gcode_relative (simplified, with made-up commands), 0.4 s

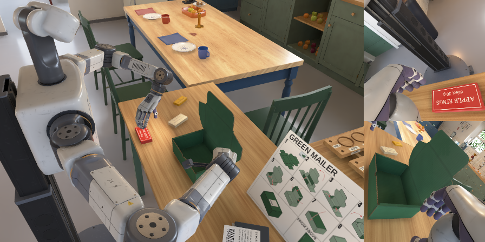R 493 -238 953, 14 22 -97, 52 82 26, 45, tips 15 17 124, 21 77 126, 4 77 125, -12 77 121, -28 79 109. L 372 228 883, 1 -1 -100, 92 38 1, 80, tips 15 1 124, 21 -94 125, 4 -94 125, -12 -95 121, -28 -95 107. Base. Camera 123 -854 1700, 29 74 -60, 93 -38 -2

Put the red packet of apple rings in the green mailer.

T1 G91 G1 X-0.4 Y-1.1 Z0.3 A0.1 B-0.2 C-0.4 S44.8
T2 G91 G1 X-21.2 Y22.1 Z-28.6 A0.0 B0.2 C-19.2 S80.5
